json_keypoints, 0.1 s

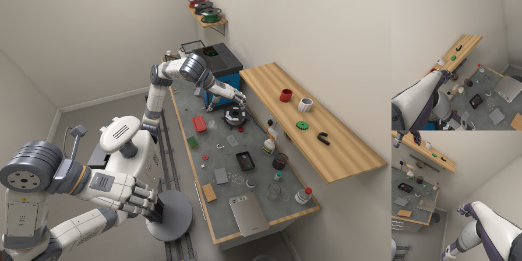R 246 -293 726, 0 0 -100, 100 0 0, 96, tips 15 -12 123, 21 106 124, 4 106 125, -13 107 122, -28 104 102. L 504 80 663, 2 0 -100, -100 -5 -2, 96, tips 15 20 118, 21 -117 115, 4 -122 114, -13 -125 110, -30 -121 88. Base. Camera 472 -446 1176, -12 63 -76, 99 6 -11
{"right": {"points": [246.4, -293.6, 845.6, 188.3, -293.4, 725.6, 304.3, -293.4, 725.6], "thumb": [14.9, -12.0, 123.1], "index": [21.1, 105.6, 124.2], "middle": [3.9, 106.3, 125.3], "ring": [-12.5, 106.7, 121.6], "little": [-28.2, 104.3, 102.2]}, "left": {"points": [502.2, 79.8, 783.1, 446.4, 76.9, 662.1, 562.3, 82.5, 664.1], "thumb": [15.1, 20.0, 117.5], "index": [20.8, -117.3, 115.1], "middle": [3.9, -121.8, 113.6], "ring": [-12.7, -125.2, 109.6], "little": [-29.5, -120.6, 88.3]}, "base": [0.0, 0.0, 0.000]}

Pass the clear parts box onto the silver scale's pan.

{"right": {"points": [245.8, -292.4, 845.8, 187.7, -292.4, 725.8, 303.7, -292.4, 725.8]}, "left": {"points": [516.9, 123.9, 742.0, 462.2, 120.2, 620.5, 577.9, 128.8, 623.6], "thumb": [15.0, 31.0, 111.7], "index": [20.9, -124.4, 111.8], "middle": [3.9, -124.6, 113.4], "ring": [-12.7, -125.2, 109.7], "little": [-29.5, -120.5, 89.3]}}
